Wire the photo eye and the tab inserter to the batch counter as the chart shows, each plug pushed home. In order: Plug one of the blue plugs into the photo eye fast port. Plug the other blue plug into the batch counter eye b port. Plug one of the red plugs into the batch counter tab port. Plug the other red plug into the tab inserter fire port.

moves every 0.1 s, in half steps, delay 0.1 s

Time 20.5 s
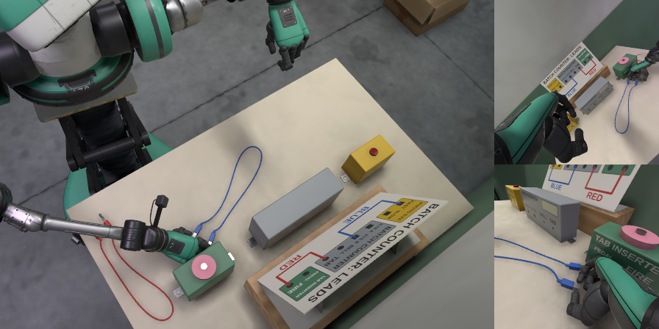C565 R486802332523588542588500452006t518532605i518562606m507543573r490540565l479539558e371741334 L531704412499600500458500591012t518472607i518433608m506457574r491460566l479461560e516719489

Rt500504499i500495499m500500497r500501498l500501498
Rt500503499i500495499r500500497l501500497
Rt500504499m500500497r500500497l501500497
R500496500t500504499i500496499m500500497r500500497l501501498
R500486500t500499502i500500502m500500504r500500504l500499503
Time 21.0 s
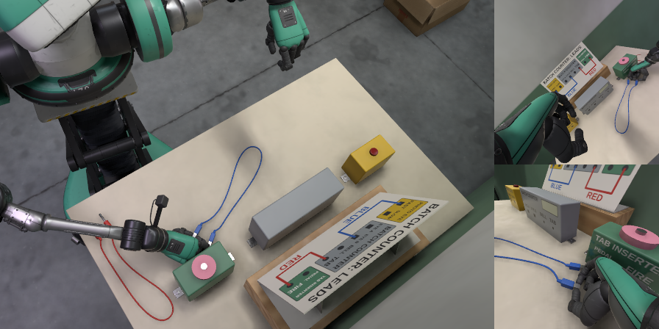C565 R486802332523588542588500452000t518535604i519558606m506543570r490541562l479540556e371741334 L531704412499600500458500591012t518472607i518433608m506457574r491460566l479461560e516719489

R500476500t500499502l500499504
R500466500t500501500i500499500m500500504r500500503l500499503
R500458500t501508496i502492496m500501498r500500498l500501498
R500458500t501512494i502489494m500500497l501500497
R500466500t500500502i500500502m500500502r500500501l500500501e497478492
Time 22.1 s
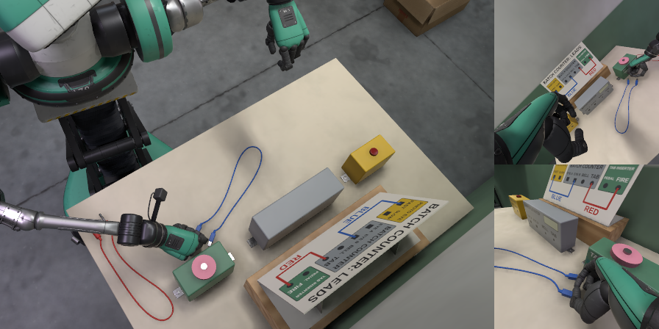C565 R486790332523588542588500452000t517540607i519553608m507543575r490540566l479539559e370734331 L531704412499600500458500591012t518472607i518433608m506457574r491460566l479461560e516719489

R500514500500498500500t500494499i499506499r499500500l501500500
R500518500500496500500t500490500i498512500m500500501r500500501
R500516500500496500500t500490501l500500501
R500518500500496500500i499507501
R500520500
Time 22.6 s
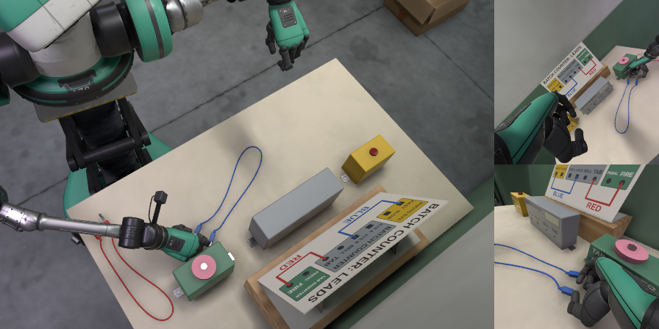C565 R486794332521588543589500454008t517531606i518563608m507544574r490540566l479539560e370736332 L531704412499600500458500591012t518472607i518433608m506457574r491460566l479461560e516719489

R499522498i500501500
R500524500
R501526502
R500524500500498500500
R500516500
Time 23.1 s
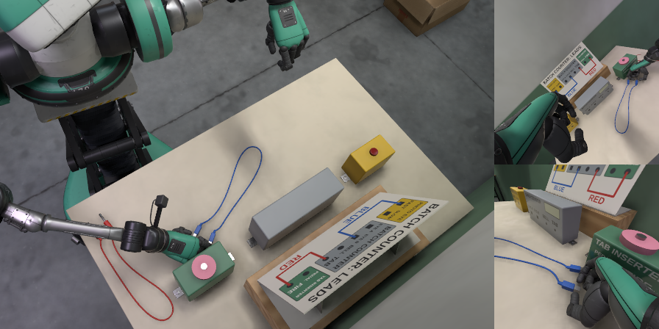C565 R486801332521588543589501455010t517529607i518564608m507544575r490540566l478539560e372740334 L531704412499600500458500591012t518472607i518433608m506457574r491460566l479461560e516719489

hold
R498504501
hold
Rt500502500i500498500
Rt500505500i500496500
R498502501
Ri501496500
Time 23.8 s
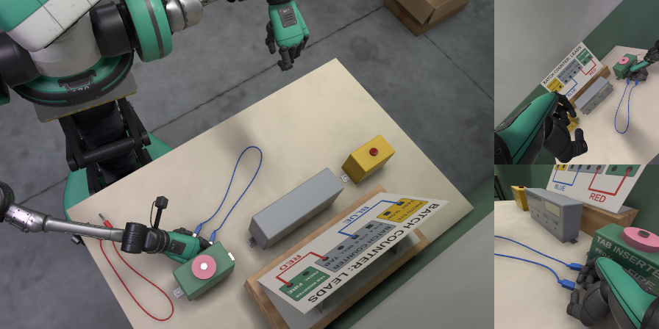C565 R486802332521588543590500456006t518532606i518562607m507544575r490540566l478539560e372741334 L531704412499600500458500591012t518472607i518433608m506457574r491460566l479461560e516719489

Ri501496500
Ri500496500
Rt499502500i500496500
Rt499503500i500496500
Ri500500501
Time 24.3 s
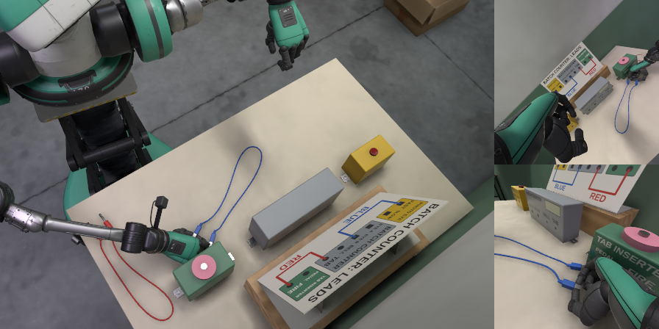C565 R486802332521588543590500456000t518535606i519557607m507544575r490540566l478539560e372741334 L531704412499600500458500591012t518472607i518433608m506457574r491460566l479461560e516719489

Rt500502498i501497498m500500499r500500499l501500499
Rt501507495i502493495m500500497r500500497l501500497
Rt501511493i502489493
Rt501510495i502490495m500500497r500500497
Rt501511494i502489494m500500497r500500497l501500497
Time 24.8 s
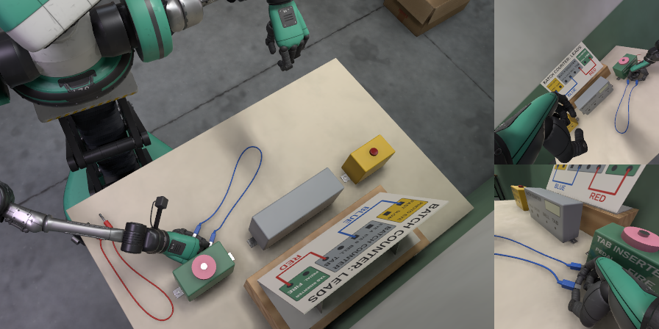C565 R486802332521588543590500456000t518535606i519557607m507544572r490540563l479539557e372741334 L531704412499600500458500591012t518472607i518433608m506457574r491460566l479461560e516719489

R500500500m500500497
R500492500t500508496i499491494m500500497r500500497
R500482500t501506497i498492495m500500497r500500497l500500498
R500472500t501504498i498495496m500500497l500500498
R500466500m500500497r500501497l500500498
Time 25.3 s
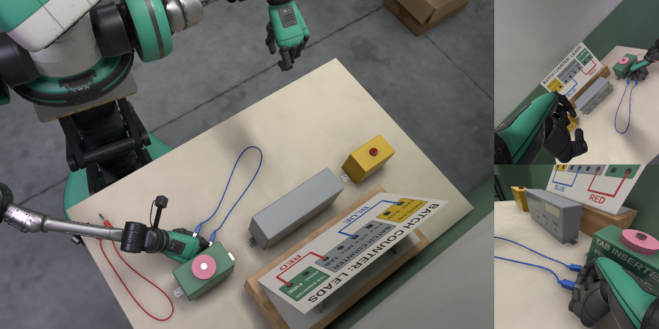C565 R486799332521588543590501456000t518535606i519556608m507544567r491540559l479539553e371739333 L531704412499600500458500591012t518472607i518433608m506457574r491460566l479461560e516719489

R500458500m500500497l500501498
R500456500i501496497m500500497
R500470500m500501498r499501499
R500488500
Rt501505498i501494497r499501499l500501499
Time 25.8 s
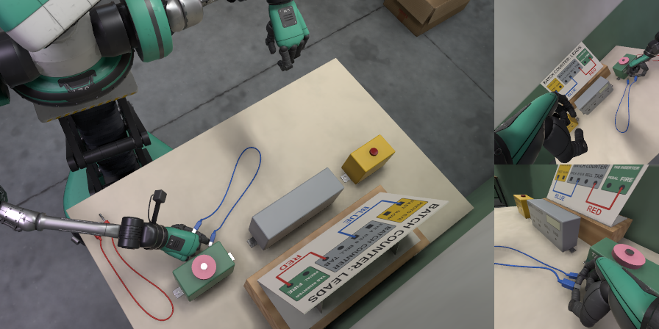C565 R486791332521588543590501456000t518535606i519557607m507544563r490541557l479540551e370736332 L531704412499600500458500591012t518472607i518433608m506457574r491460566l479461560e516719489

hold
R501498502502502499500t501506498r500502499 L499500498
R503488508506508504500t501507497i501493496l500501500 L497508491493504504500
R507474515510516511500i502492496 L493516479485508507500e490520509
R513454525517526520500 L488530464475514513500e485540513
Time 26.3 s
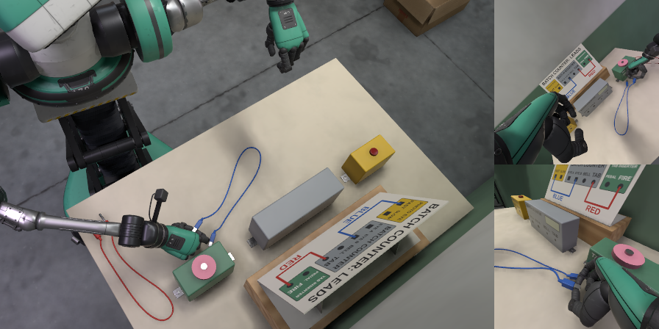C565 R487788333521587545587506450000t518535606i519556608m507545563r490543556l478542551e371733331 L530705409496600495461503592012t518472607i518433608m506457574r491460566l479461560e515721490

R517440532524536528500 L484542451466518518500e478548518
R521426539529542530500t501508496i501491495 L479550437457522523500
R521422544532546534500t501510495i501489493 L476558428452526526500
R519420546533546536500t501512494i501488492 L475566424448528528500
R524410547534546533500t502514493i502486491 L477564419446528528500
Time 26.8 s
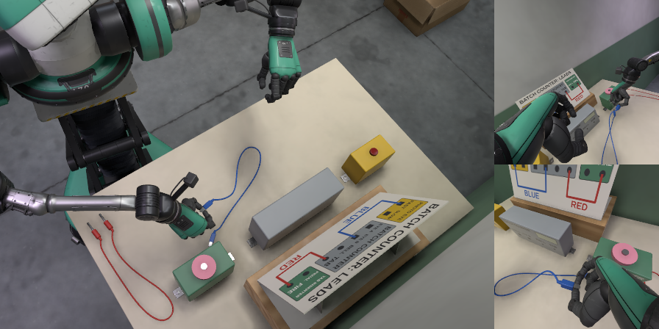C565 R491771343518578559560539430000t518535606i521556608m507545563r490543556l478542551e380722332 L524717393475590466476528593012t518472607i518433608m506457574r491460566l479461560e510731494

R527404550537546528500t502515491i501485489 L477566419446528528500
R526402554537544523500t503517490i503484488 L474564422447526526500e497542484
R526406553535538518500i504484489 L458550436460518520500e499534485
R522418547530532513500e529450524 L438532453475510513500e497526491
R514434535522522510500e520448521 L436512471487504506500
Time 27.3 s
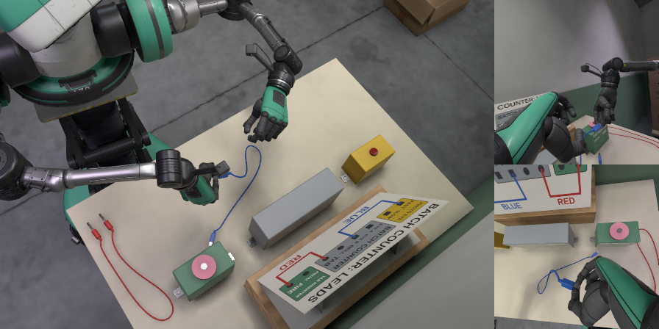C565 R499746357529561574520571433000t519536606i518556608m507545563r490543556l478542551e392710338 L514731372447562443485560579012t518472607i518433608m506457574r491460566l479461560e507742493

R508454525516516505500 L447502486
R504478513 L469500495
R503492503t501514492i503485489
Rt501510495i503488492m500501499
Rt500506497i502491494
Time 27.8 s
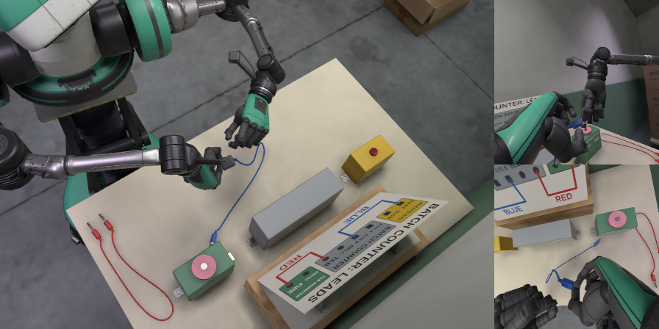C565 R501738362535555576511578438000t519536606i519557609m507545563r490543556l478542551e395702341 L505732369445559441485562577012t518472607i518433608m506457574r491460566l479461559e506743493

hold
R498500501
Rm500499500
hold
hold
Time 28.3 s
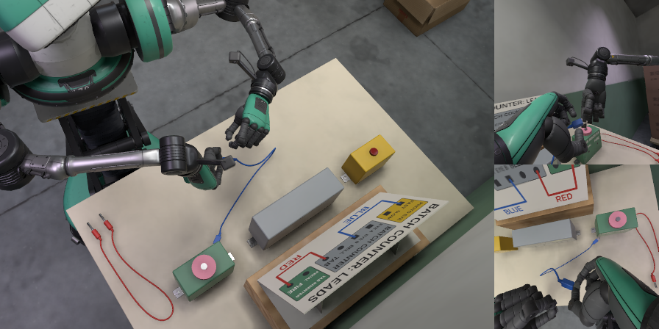C565 R501738362535555576511578438000t518536606i518556608m507545562r490543556l478542551e395702341 L505732369445559441485562577012t518472607i518433608m506457574r491460566l479461560e506743493

hold
hold
hold
hold
hold
hold
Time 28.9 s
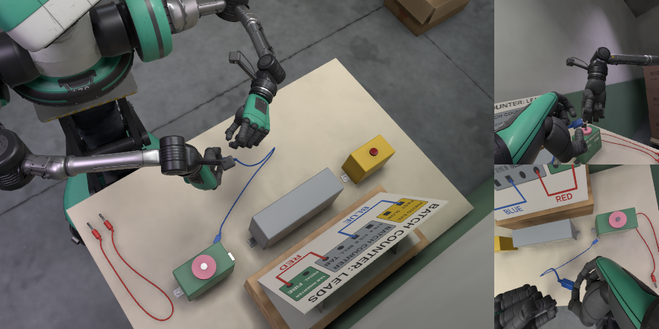C565 R501738362535555576511578438000t518536606i518556608m507545562r490543556l478542551e395702341 L505732369445559441485562577012t518472607i518433608m506457574r491460566l479461559e506743493

hold
L499508484503500508500
L500516468505500515500
L500520462506498517500
L501520464504498513500t500498500i500503500
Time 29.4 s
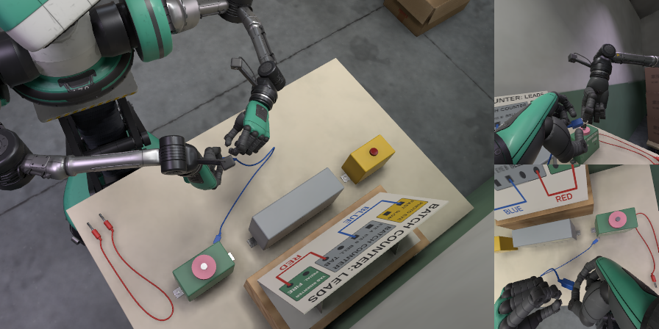C565 R501738362535555576511578438000t518536606i518556608m507545562r490543556l478542551e395702341 L505735364440556443480559578012t518472607i518433608m506457574r491460566l479461560e510741490

L500520468503498508500t500496499i500503499m500500499
L501516477t500498500i500502500m500499500
L498510488t500497498i501503498m500500499
Rt500508497i502490493 Lt500494497i501506497m500500497r500500497l500499498
Rt500510495i503488491 Lt500492496i501508496l501500497
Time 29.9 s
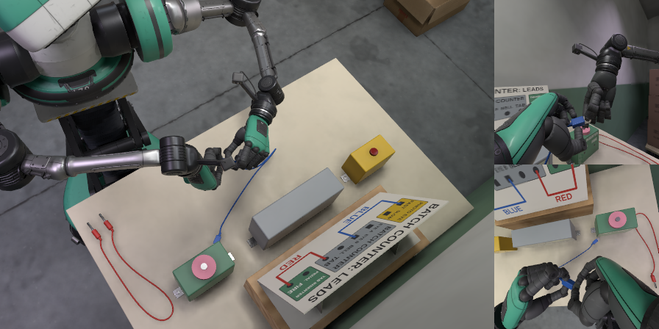C565 R501738362535555576511578438000t519536606i518556608m507545562r490543556l478542551e395702341 L505738359439555443477557579007t518469606i518437607m506456573r491460566l479461559e513739486

Rt500511494i503486490 Lt500501501i500501501m500500502r500500501l500500501
Rt500513493i503485489 L500500500t500500501i500500501m500500503r499500502l500500501
Rt501515492i504484488 Lt501494498i501506498m500500501r499499500l500499500
Ri504483487 Lt501487493i502513493m500500497r500500497l501500497
Lt501487493i502513493r500500497l501500497
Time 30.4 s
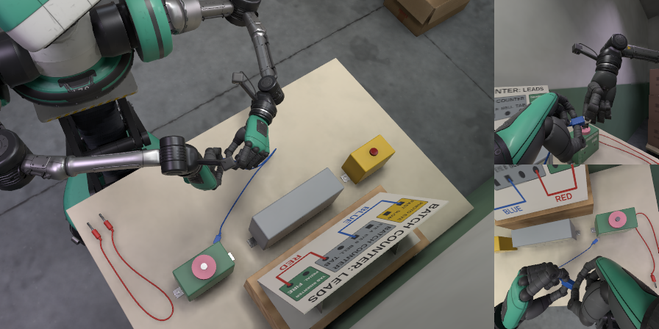C565 R501738362535555576511578438000t519536606i519556608m507545562r490543556l478542551e395703341 L505738359439555443477557579003t518466605i518439606m506457572r490460565l479461558e513739486

Lt501484492i503515493m500500497r500500497l501500498
Lm500500497r500500497l500500498
Lm500500497l500500498
Lt501484491m500500497r500500497l500500498
Rt500512494i503487491
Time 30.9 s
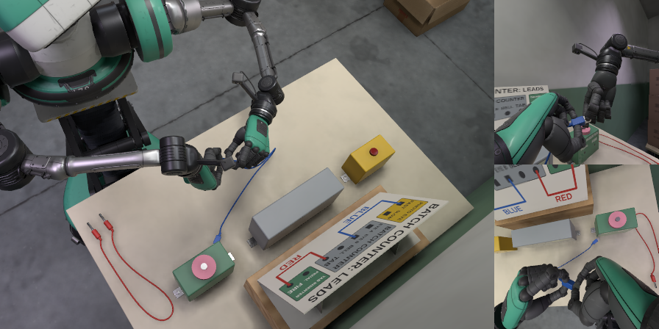C565 R501738362535555576511578438000t519536606i518556608m507545562r490543556l478542551e395702341 L505738359439555443477557579003t518466606i518440607m506457566r490460560l479461554e513739486

Rt500504498i501495497 Lm500500497r500499497l500499498
Rt500499500i500501500
Rt500498500i500501500
Rt500497500i500502500 Lt501484490m500499499r500499499l500499499
Rt500497500i500502500
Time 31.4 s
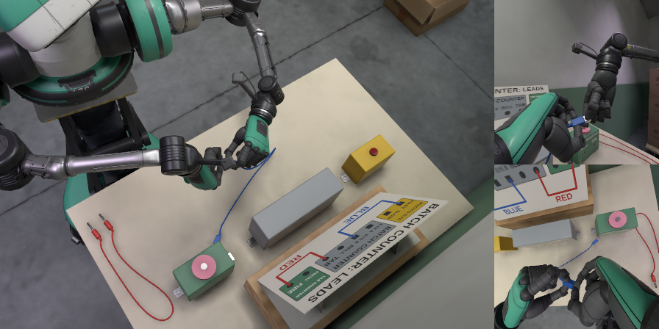C565 R501738362535555576511578438002t519534606i518558609m507545562r490543556l478542551e395702341 L505739359439555443477557579003t518466607i518440607m506456563r490459557l478460552e513739486

Rt500497500i499503499
Rt500499500i499503499 Lm500499500r499499499l500499499
hold
Rm500499505r500500503l500499501
R497500499t499497500i500503500m500499506r500498506l501498505
R487496494t499495501i500505500m500499506r500496505l500498504
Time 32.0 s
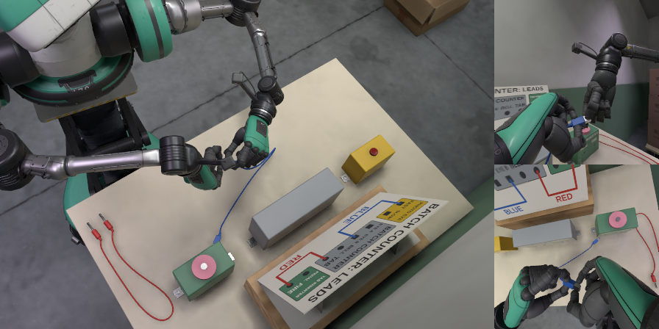C565 R501738362535555576511578438006t519532606i518562608m507544564r490543557l478541551e395702341 L505738359439555443477557579003t518466607i518441607m506455563r490458556l478458551e513739486

R475490487m499500506r500498505l501498506
R469488483t499497500m499500506r500501503
R472488484r500501503l501499504
R482492491m500500503r500500502
hold
